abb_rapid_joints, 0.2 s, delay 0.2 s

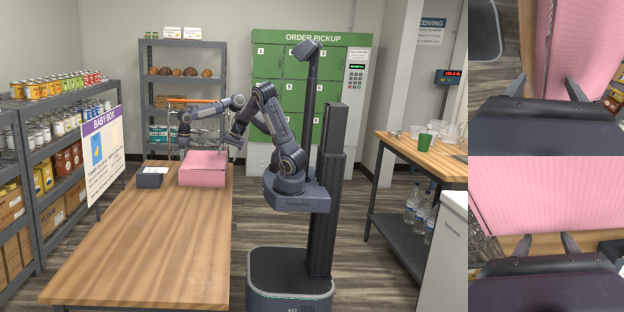R joints -13 56 10 55 -29 75 26, 620 -69 74, 5 0 -100, -2 100 0, 59. L joints -41 36 14 107 -48 53 -5, 381 -74 90, 35 0 -94, 94 2 35, 81. Torso joints 415. Base. Camera 308 1757 666, 2 -95 -30, -100 -3 4
T_ROB_R: MoveAbsJ [-12.8,56.3,10.0,54.9,-29.3,74.9,25.9], vmax, fine, tool0;
T_ROB_R: g_MoveTo 59.5;
T_ROB_L: MoveAbsJ [-40.8,36.0,14.1,106.6,-48.4,52.7,-4.6], vmax, fine, tool0;
T_ROB_L: g_MoveTo 80.6;
Set_torso [415.5];
Set_base [0.0,0.0,0.0];

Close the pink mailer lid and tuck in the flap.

T_ROB_L: MoveAbsJ [-40.8,37.1,13.5,107.2,-49.2,51.3,-3.6], vmax, fine, tool0;
T_ROB_L: g_MoveTo 80.4;
Set_base [0.1,-0.2,0.0];
